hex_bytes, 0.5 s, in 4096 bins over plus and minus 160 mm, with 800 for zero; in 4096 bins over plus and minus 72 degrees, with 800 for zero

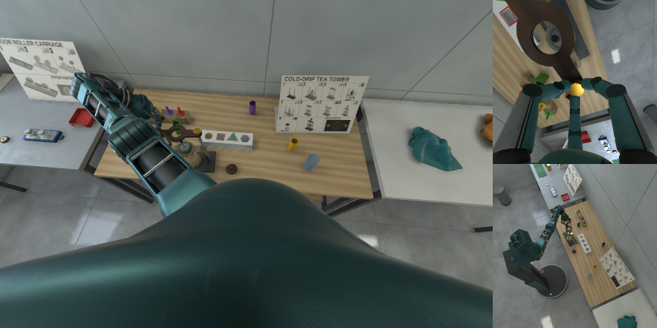R -364 591 430, 0 100 0, -86 0 -51, 20, tips 0 -16 151, 18 10 153, -16 9 152. Base. Camera 882, 0 90 43, 100 0 0

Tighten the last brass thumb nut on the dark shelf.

8037FF7FB803801804DA78006BD8B69DF90395A63E8FA954800800800
